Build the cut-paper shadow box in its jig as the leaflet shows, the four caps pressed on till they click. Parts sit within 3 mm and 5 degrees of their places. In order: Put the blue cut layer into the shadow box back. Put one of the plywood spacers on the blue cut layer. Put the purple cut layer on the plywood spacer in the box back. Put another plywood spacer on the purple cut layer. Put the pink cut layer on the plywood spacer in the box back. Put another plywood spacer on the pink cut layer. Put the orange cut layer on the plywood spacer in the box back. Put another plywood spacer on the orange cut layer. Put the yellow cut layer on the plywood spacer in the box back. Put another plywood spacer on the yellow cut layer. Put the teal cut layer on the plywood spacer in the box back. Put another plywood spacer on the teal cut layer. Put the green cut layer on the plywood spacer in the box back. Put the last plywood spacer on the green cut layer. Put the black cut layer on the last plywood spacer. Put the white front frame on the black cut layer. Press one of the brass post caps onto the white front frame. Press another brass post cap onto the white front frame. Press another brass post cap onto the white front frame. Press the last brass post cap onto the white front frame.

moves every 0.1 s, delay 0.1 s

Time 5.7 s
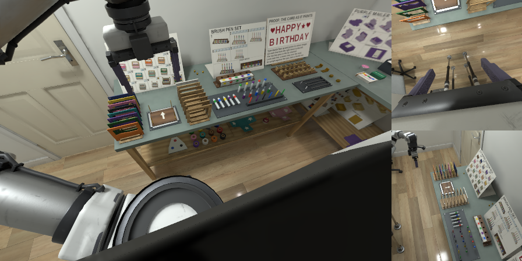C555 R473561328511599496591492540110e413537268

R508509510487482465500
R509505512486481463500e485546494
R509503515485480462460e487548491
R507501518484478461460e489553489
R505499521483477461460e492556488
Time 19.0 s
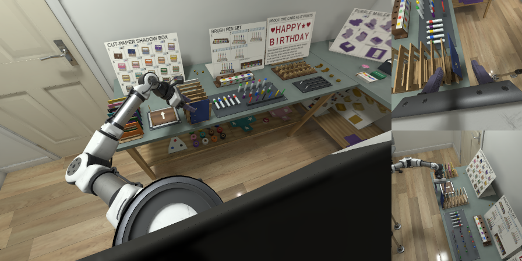C555 R494631378569571512531486406075e418608289

hold
hold
hold
hold
R495495499
R486486498
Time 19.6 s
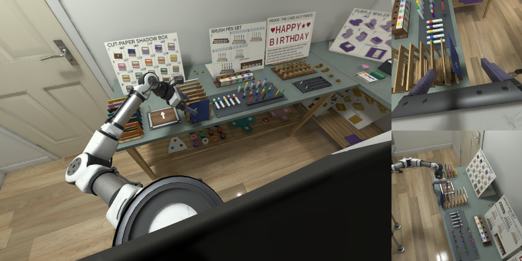C555 R494631377570571512531486406110e418608289

R483480495500496502500
R488482491499488505500
R499488488498479508500
R509496487497472511500e486474485
R515501485496469512500
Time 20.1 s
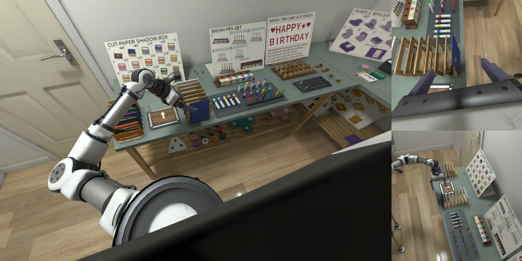C555 R490623374559577525551488415110e413603283

R517502484496468512500
R516503485498468511500
R516504488501468510500
R515506493507468507500
R513507500514469504500
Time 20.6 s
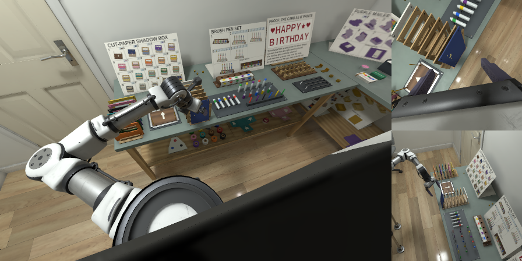C555 R497625367521586547590502456110e411589287

R511508506520473501500
R509509511525477500500e515524520
R508508514529480499500e517529518
R507508514530481499500e521533519
R506507513530482499500e526535520
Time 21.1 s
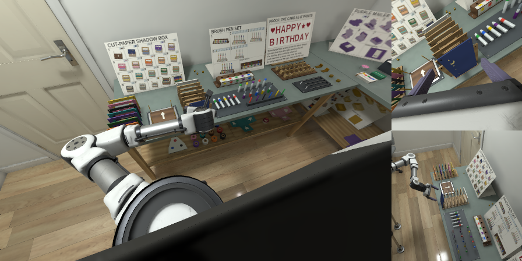C555 R503630372490554583599511505110e421600300

R506507513530483499500e530534521
R505506510526485499500e529528519
R504505507520488499500
R502503504512493500500
R501501502506497500500
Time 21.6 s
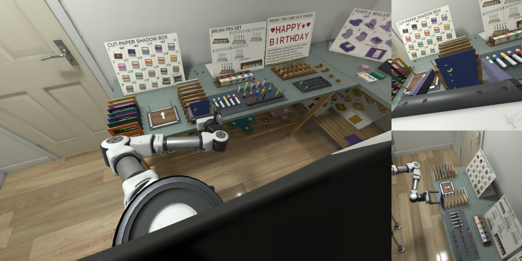C555 R505632376470520593595502530110e433612307

hold
hold
hold
R498500505
R496500509
R495501512499499500500
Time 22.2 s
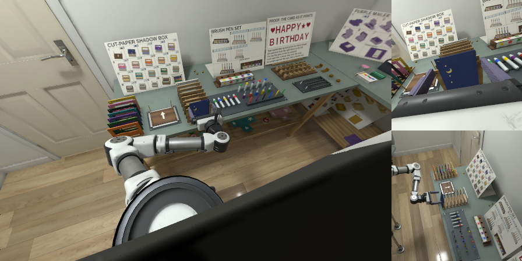C555 R505632378469517594595501531110e434613308

R495501512
R496501511500499499500
R496500510e498496501
R497500506
hold
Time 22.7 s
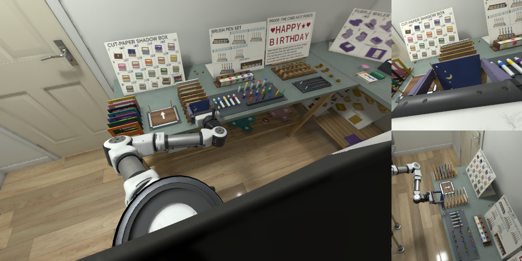C555 R502632383468518593595501532110e434613308

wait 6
R501501500500500500460
R500501500500500500460
R500500500500500500460
hold
R500500500500500500460
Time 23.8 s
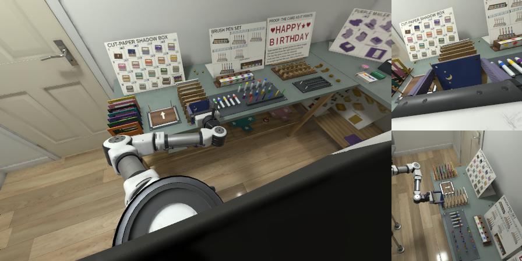C555 R502633383468518593595501532108e434612308

R500500500500500500490
R501495496499500500490
R503485490499501500490
R500477488495502502500
R495475491487505505500e486479497
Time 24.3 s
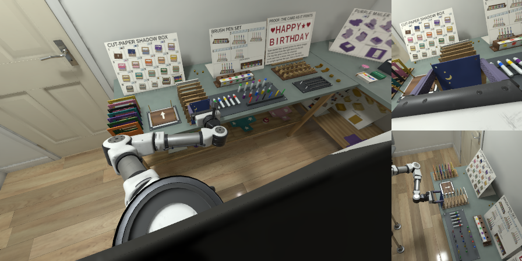C555 R503629381469519593595501531104e433611308

R489478495479509508500e479469493
R484482498473512510500e475464489
R481486499469513510500e477462488
R481488499468514510500
R481493497468515511500
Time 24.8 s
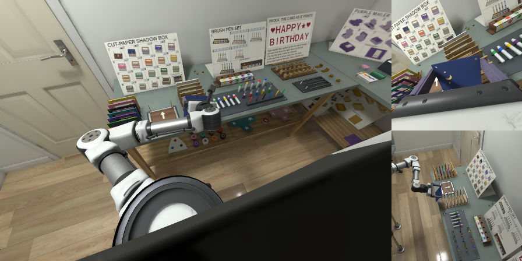C555 R497620379478549584597523512104e424597304

R480498496469517511500
R478503495471519509500
R476509494472521508500
R474515494474524507500
R472521493476527506500
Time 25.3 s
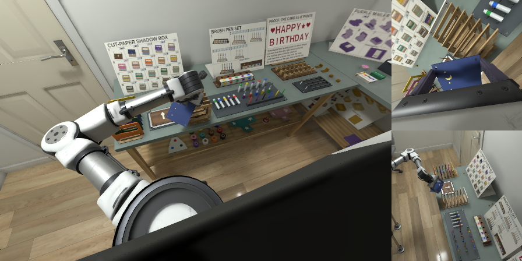C555 R486620377487584553588534467104e417582299

R470526492478528505500
R469529491479529504500
R469529491480529503500
R469528490481528502500
R473522491484524501500e500499500
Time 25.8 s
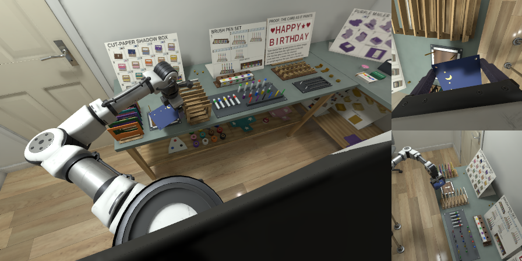C555 R471633372499598519557516419104e413582293

R479516493488518501500
R488509496493511501500
R495504498497505501500
hold
hold
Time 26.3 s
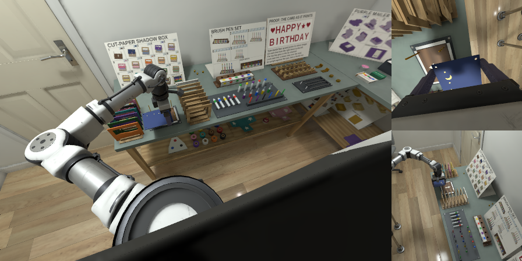C555 R462640369501600500532500405104e413582293

R500500500
R500501506
R500503518
R501504529
R502505535500500501500
R501505535
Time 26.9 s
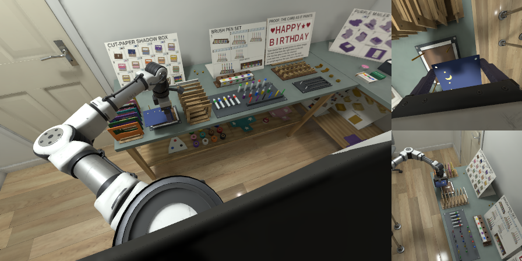C555 R462641376501600500532500405104e416582298

R501504532e517498524
R501505525e513499517
R500507514e508502510
R500511505e503505503
R500514501e501507500
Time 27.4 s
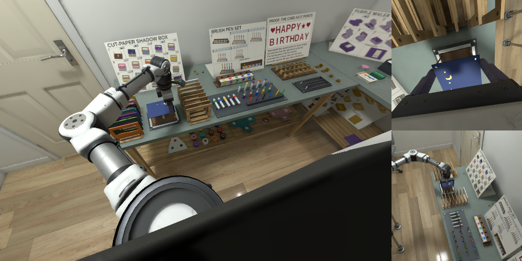C555 R462644389500600500532500405104e424583308

R500521500e501509500
R500529500
R500532500
R500530500
R500521500
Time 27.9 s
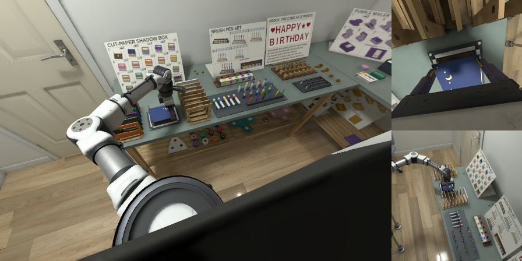C555 R462655390500600500532500405104e425588308

R500510500
hold
hold
R500504499500500500510
hold
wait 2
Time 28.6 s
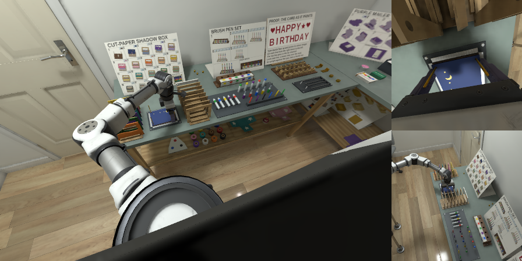C555 R462660390500600499532499405104e425591309

hold
hold
R500495500
R500484500
R499469501e496482499
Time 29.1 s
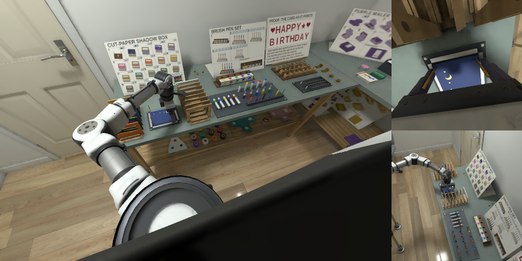C555 R462658390500600499532499405110e425590308

R499458500e496477500
R500457500e497478500
R501467500500500500500e498483500
R500480500
R500491500
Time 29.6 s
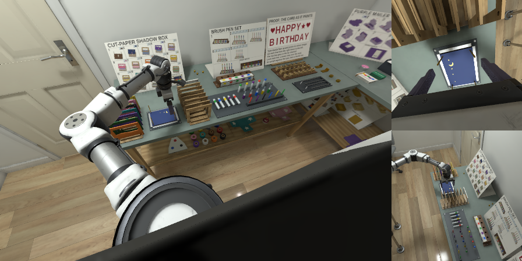C555 R462641390500600500532500405110e424582308

hold
hold
hold
R505498497506500501460
R511494493514500503460
R518489488522501504460
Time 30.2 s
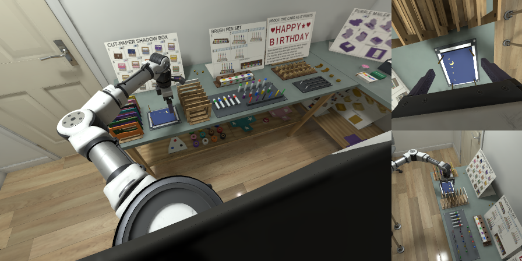C555 R463640389499600502532502405110e423581307

R523486485528501505500
R527484483532501505460
R528482481533501505460e484503471
R529481480534502506460e489508477
R529481480534502506460e494514484
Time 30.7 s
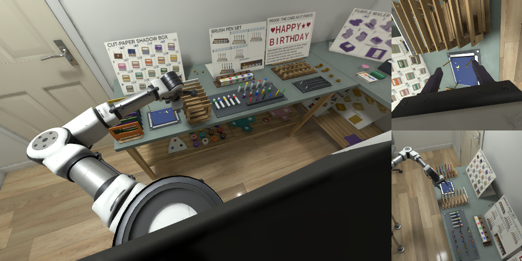C555 R476632381490583554527555421056e412582290

R530483482534501506473
R531488484533500508500
R533498490533498510500
R535509496531496512500
R534522502527493512500
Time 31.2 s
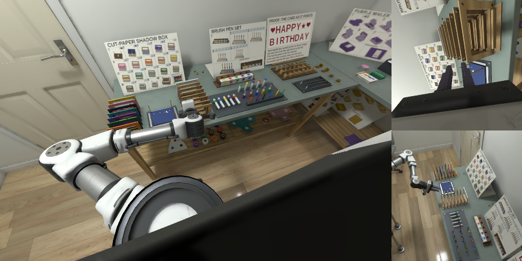C555 R490626374483542589517590460021e415593293

R530529507522492512500
R522527507516493509500e540536527
R514519506510495507500e527532509
R506510503e513521499
R502504501
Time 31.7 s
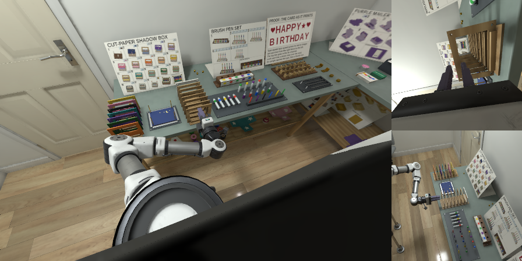C555 R503637376469505595503600495021e434613309

hold
hold
R498499508e499506495
R497498515e499511491
R496497518e499508493
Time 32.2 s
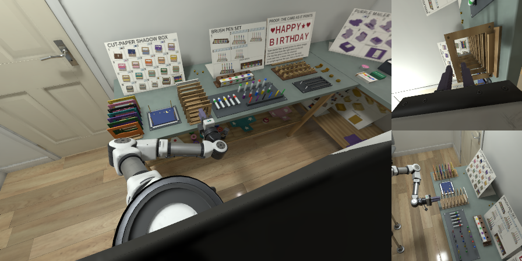C555 R504638377468504595501600496021e435616308

R497497515
R498499509
hold
hold
hold
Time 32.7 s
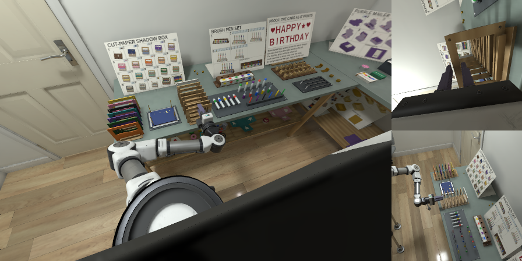C555 R502637383468504595501600496021e435617306

R500499500500500500478
hold
R500500500
hold
hold
hold
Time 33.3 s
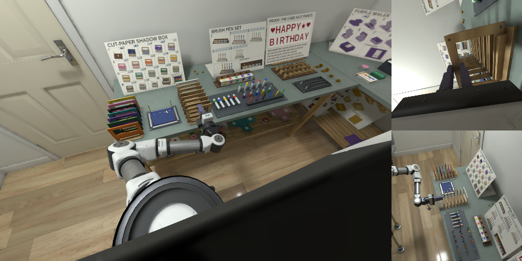C555 R502637383468504595501600496015e435617306

R500493500
R499482501499500500500
R493474501493502496500
R484472500485505490500
R477472499478508485500e463475471
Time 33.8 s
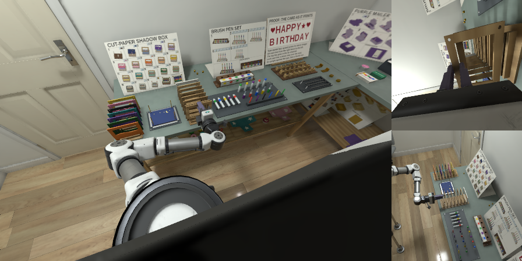C555 R501631383469509595503600492015e433615305

R475474498474510483500e463474466
R474478499472510483500e471480467
R471486501470508484500e478481474
R467495505468506486500
R463506508466504489500
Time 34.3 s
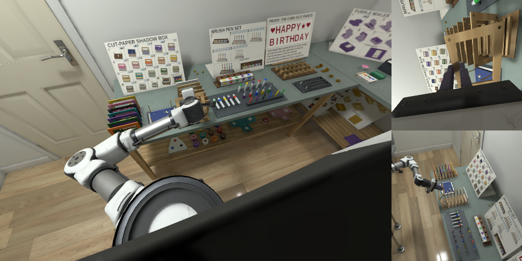C555 R487620384493561579526578443015e416601289

R461516511464502493500
R458526514463500497500
R457532514464499499500
R458534513466499500500
R462530510470499500500
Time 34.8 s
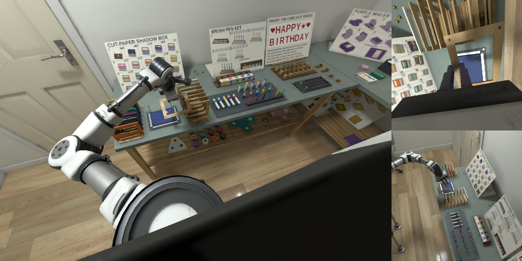C555 R466630390501596529531527409015e419591300

R472522506478499500500
R482514503486499501500
R491506502
hold
R500500500500500500500
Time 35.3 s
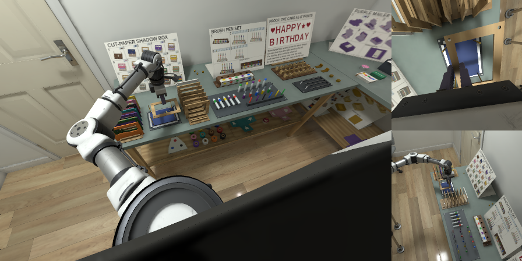C555 R455638392500600500532500405015e424589308

hold
hold
R491504505
R483508510
R481510512
R486509510
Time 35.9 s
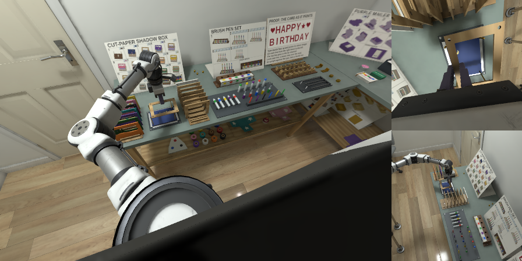C555 R452640394501600500532500405015e425589308

R491509505
R496510502
R499513500e500502500
R500517500
R500523500
